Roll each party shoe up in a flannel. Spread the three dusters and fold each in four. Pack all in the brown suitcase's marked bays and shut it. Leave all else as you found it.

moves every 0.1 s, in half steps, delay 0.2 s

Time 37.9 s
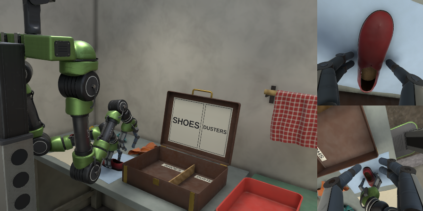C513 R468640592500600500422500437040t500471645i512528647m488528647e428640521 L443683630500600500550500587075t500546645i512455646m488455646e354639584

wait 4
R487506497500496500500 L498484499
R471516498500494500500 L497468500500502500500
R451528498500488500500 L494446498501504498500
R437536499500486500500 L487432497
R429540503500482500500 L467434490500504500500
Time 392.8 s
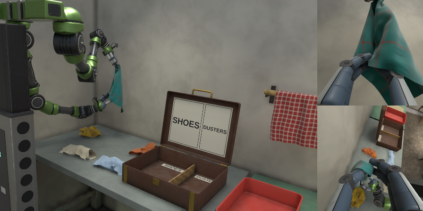C513 R429546737553578468474479406000t500497646i512506648m488505647e393558675 L419603744561443556575517436000t500506646i512496648m488497647e312603669

R524506488520486513500 L495488514507500523500
R526508490520484513500 L495486514507500523500
R526508490522486514500 L495486514509500525500
R526508490523484513500 L495484514510500523500
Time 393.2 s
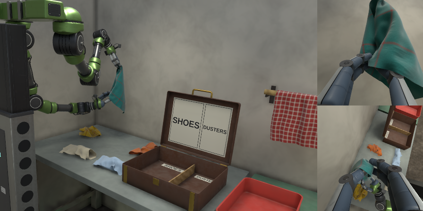C513 R433547736549585482483488402000t500497646i512506648m488505647e397563672 L418601746567449554572528437000t500506646i512496648m488497647e309603667

R526510490523484513500 L496484515512500524500
R527510488523484513500 L496484515510500526500
R526512490522484514500 L496484515510502526500
R527512491523484516500 L496482515513502525500
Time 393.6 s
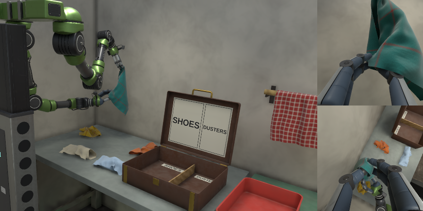C513 R438549735543590498493501400000t500498646i512506648m488505647e403568667 L417599749574457551567542439000t500506646i512496648m488497647e308603667

R527512491523482516500 L496482515513504525500
R527512491525482514500 L496480515515504527500
R527512491525482514500 L496480515515504527500
R527514491525482514500 L496480515518504526500
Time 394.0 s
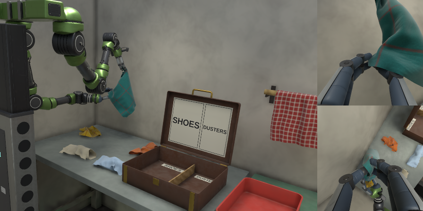C513 R442552734535593514502514401000t500498646i512506648m488505647e410573661 L417597752581465548559556442000t500506646i512496648m488497647e308603668

R527514491525482517500 L497482513518506526500
R525514491525482517500 L499480514518506526500
R525516491525482517500 L499478514519506525500
R526516492525482514500 L499480514519508525500
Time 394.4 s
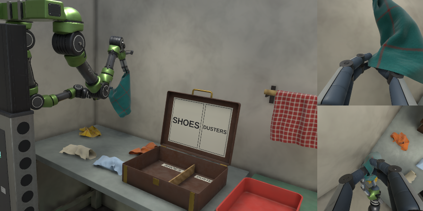C513 R447554734524592531511529405000t500498646i512506648m488505647e416578654 L417594755587474542547570446000t500506646i512496648m488497647e309603670

R526516492525484514500 L496480515519508525500
R525514494525484514500 L498480516520508526500
R523516493525482517500 L499480514522510524500
R523518493523482516500 L500478513522510524500
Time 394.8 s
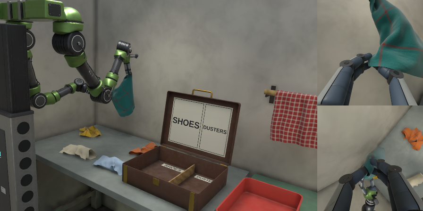C513 R451557733512588546518544412000t500498646i512506648m488505647e420583645 L417591757592483536533582453000t500506645i512496648m488497647e312602675

R525518494525482514500 L500478513521510522500
R524518496525484514500 L500478513521510522500
R522518494525484514500 L500478513521512522500
R521518496523484516500 L500478513521512522500
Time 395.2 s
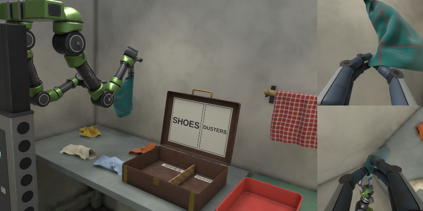C513 R455560733499581559522557421000t500498645i512506648m488505647e423587638 L417588760595493529518591462000t500506645i512496648m488497647e315600681

R521518496522482514500 L500476513523512520500
R521516496523484513500 L500478510521512519500
R521518496523484513500 L500478510522514517500
R518518496523486513500 L500478510522514517500
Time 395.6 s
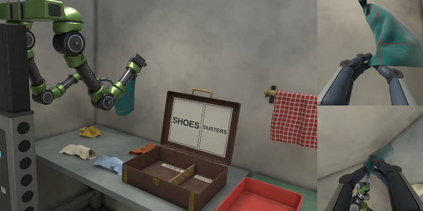C513 R459563733486571568524570432000t500498645i512506648m488505647e425589632 L417585762598501522504596474000t500506645i512496648m488497647e319598687

R518516496522486514500 L501478511522514517500
R517516498520486513500 L503478510521512516500
R517516498519486512500 L504480508521512516500
R514516498520486510500 L502482507519514515500
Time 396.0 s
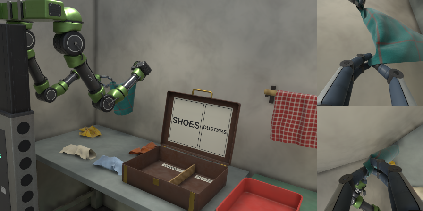C513 R462566732474560576523580445000t500498645i512506648m488505647e427590628 L417581764599509514492599487000t500505645i512496648m488497647e322595692

R514516498518486509500 L501480508520514513500
R511516499518486509500 L501480508519512512500
R510516500515488509500 L502480507517512511500
R510516500515488509500 L502482504517512511500
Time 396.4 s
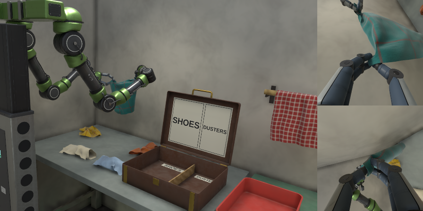C513 R465569732463549579522587456000t500498645i512506648m488505647e429589627 L418578766598517508483599500000t500505645i512496648m488497647e325592697

R510514500514490508500 L502482504515512509500
R508512499514490508500 L502484504515510509500
R508512499512492507500 L502486504514510508500
R506510499511492506500 L500488503512510507500
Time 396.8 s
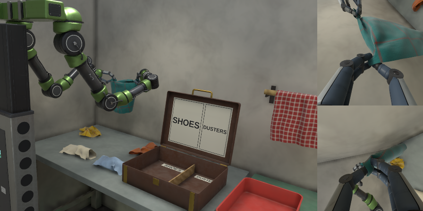C513 R467572733455539580519592466000t500498645i512506648m488505647e431588628 L419576767597523503477597511000t500505645i512496648m488497647e328590701

R503506500506494505500 L499492502
hold
R498498499502500501500 L498496499502500501500
hold
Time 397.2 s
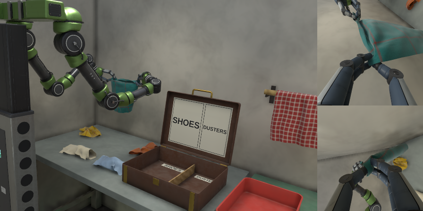C513 R468574733450532580517595473000t500498645i512506648m488505647e433586629 L420574768596527499474595520000t500505645i512496648m488497647e330588703

hold
hold
R498500499 L498500499
R498506499e505504504 L498508499e500506503
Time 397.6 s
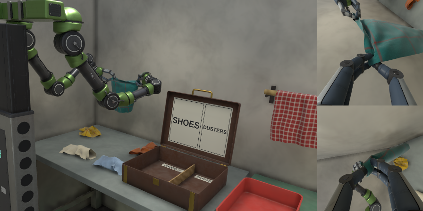C513 R468574733450531581517595474000t500498645i512506648m488505647e433586629 L420573768596527499473594520000t500505645i512496648m488497647e330587703

R498520499e505516504 L498520499e500518503
R497534498e503532502 L497536498e500534503
R497550498e503542502 L497550498e500546500
R497560498e502548501 L498560499e498552499
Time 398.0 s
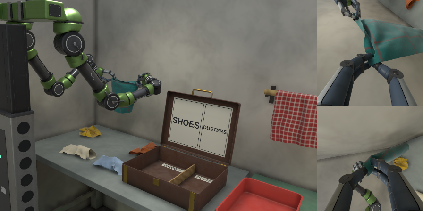C513 R468575733450531581517595474000t500498645i512506648m488505647e433587629 L420575768596527499473594520000t500505645i512496648m488497647e330589703

R498558499e503548502 L498556499e500552500
R498552499e503548502 L498552499e500550503
R498548499e505548504 L497548498e502550504
R497550498e503550502 L497550498e500550503
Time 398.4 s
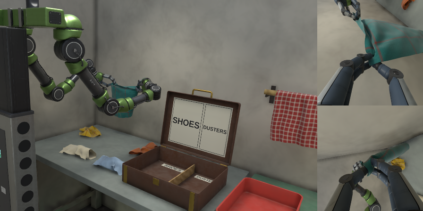C513 R468585733450531581517595474000t500498645i512506648m488505647e433596629 L420585768596527499473594520000t500505645i512496648m488497647e330597703

R497550498e503548502 L497550498e500550503
R497548498e503548502 L498550499e500548503
R498546499e505546504 L498546499e502548504
R498546499e505548504 L498546499e502548504
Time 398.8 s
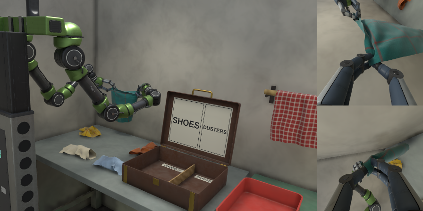C513 R468594733450531581517595474000t500498645i512506648m488505647e433605629 L420594768596527499473594520000t500505645i512496648m488497647e330606703

R498548499e505548504 L498548499e502550504
R497548498e503550502 L498548499e502550504
R497542498e505548504 L497542498e504548505
R498530499e505540504 L497528498e504538508
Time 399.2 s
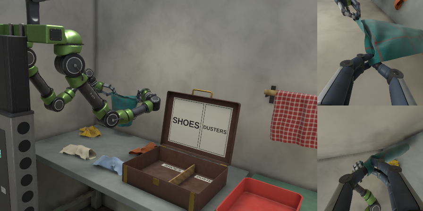C513 R468603733450531581517595474000t500498645i512506648m488505647e433613629 L420602768596527499473594520000t500505645i512496648m488497647e330615703

R498514499
L498504499
hold
hold
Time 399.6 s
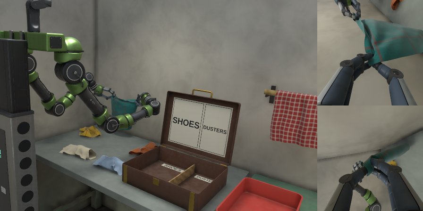C513 R468609733450531581517595474000t500498645i512506648m488505647e433621629 L420608768596527499473594520000t500505645i512496648m488497647e330622703

hold
hold
hold
hold
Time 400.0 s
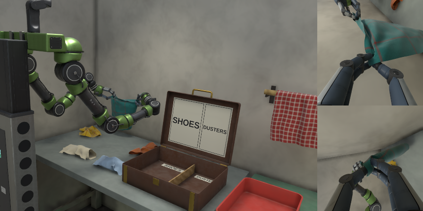C513 R468609733450531581517595474000t500498645i512506648m488505647e433621629 L420608768596527499473594520000t500505645i512496648m488497647e330622703

hold
R498508496 L496510499501502498500
R497518498 L494520501
R497528498 L493530502503504500500
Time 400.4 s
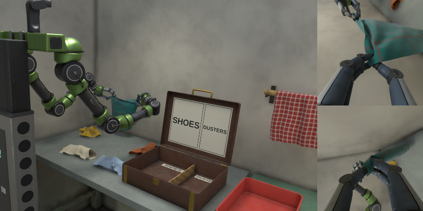C513 R468609733450531581517595474000t500498645i512506648m488505647e433621629 L420609768596527499473594520000t500505645i512496648m488497647e330622703

R496530499 L490530503
R494532498 L490530503504502498500
R492530497 L490530500503502500500
R488530493498498499500 L486530495503502500500
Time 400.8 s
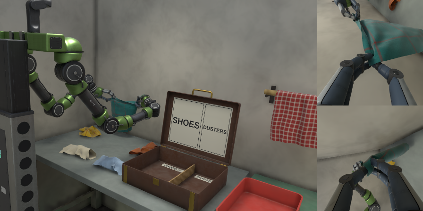C513 R468613733450531581516595474000t500498645i512506648m488505647e433622628 L419613768596527498474594522000t500505645i512496648m488497647e329623702

R486528489498496499500 L482528491504504501500
R479528481497492498500 L477528484
R476526476497490498500 L472526478506504502500
R472526471497490498500 L471526472
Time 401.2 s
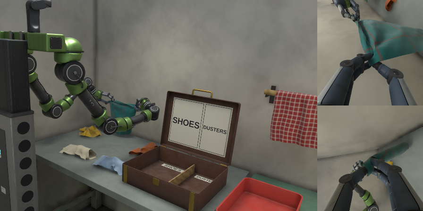C513 R467618732449532580517595473000t500498645i512506648m488505647e431623628 L417618768596527497475594524000t500505645i512496648m488497647e327625700

R472526468497492498500 L469528468505504504500
R472528468497492498500 L470530470505504504500
R473530469495492496500 L470530470505504504500
R474530468495492496500 L473532469505504506500
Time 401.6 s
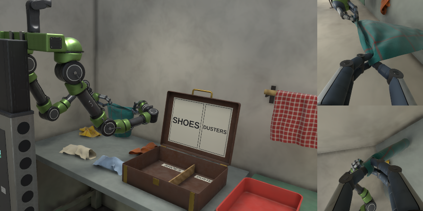C513 R462623728445534576520594473000t500498645i512506648m488505647e429625626 L412623764596528496474593527000t500505645i512496648m488497647e323629695

R474532468495494496500 L473530469505504506500
R474532465495494496500 L473532466505504506500
R473534466494494495500 L471532465505504506500
R473532464494494495500 L470534464505504509500
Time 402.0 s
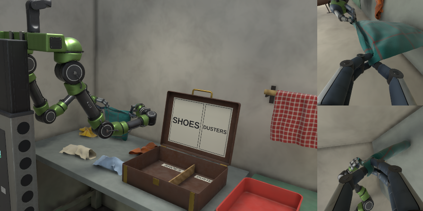C513 R458629723443537573523593471000t500498645i512506648m488505647e426627622 L408629759595531494472591530000t500505645i512496648m488497647e319632689

R473534464494494495500 L471534462505506509500
R473534464494494495500 L473536464505506509500
R473536464494494495500 L473536464507506508500
R473536464494494495500 L473536464507506508500
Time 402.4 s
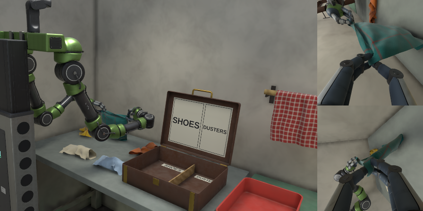C513 R453635717441541570526591468000t500498645i512506648m488505647e422630619 L403635753593536493468589534000t500505645i512496648m488497647e316634683

R473536464496494495500 L473536464507504508500
R473536464496494495500 L473538464505504506500
R474538462494492495500 L471538462505506506500
R474538462494492495500 L473538464505506506500
